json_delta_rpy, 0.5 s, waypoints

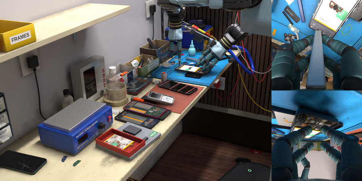R 377 -26 44, 54 47 -70, -66 76 0, 14, tips 19 -15 131, 19 15 131, -19 15 131, -19 -14 131. L 516 -3 78, 2 -3 -100, -66 75 -3, 7, tips 19 13 131, 19 -10 131, -19 -5 130, -19 5 130. Base. Camera -528 1255 645, 66 -62 -42, -70 -71 -5

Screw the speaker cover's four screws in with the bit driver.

{"right": {"position": {"x": 1.1, "y": -1.0, "z": -6.7}, "rotation": {"roll": -0.3, "pitch": 0.2, "yaw": -0.3}, "grip": 0.14, "thumb": {"thumb_x": 0.3, "thumb_y": -0.7, "thumb_z": 1.0}, "index": {"index_x": 0.0, "index_y": 2.1, "index_z": 1.0}, "middle": {"middle_x": 0.0, "middle_y": 0.4, "middle_z": 0.1}, "ring": {"ring_x": 0.0, "ring_y": -0.4, "ring_z": 0.1}}, "left": {"position": {"x": -13.8, "y": 6.2, "z": 3.3}, "rotation": {"roll": 0.1, "pitch": -0.3, "yaw": 54.7}, "grip": 0.00, "thumb": {"thumb_x": 0.2, "thumb_y": -16.9, "thumb_z": -7.0}, "index": {"index_x": -1.0, "index_y": 24.8, "index_z": -14.0}, "middle": {"middle_x": 0.0, "middle_y": 20.1, "middle_z": -11.8}, "ring": {"ring_x": 0.0, "ring_y": -20.8, "ring_z": -12.0}}, "base": {"forward": -0.1, "left": 0.0, "turn_left": 0.0}}
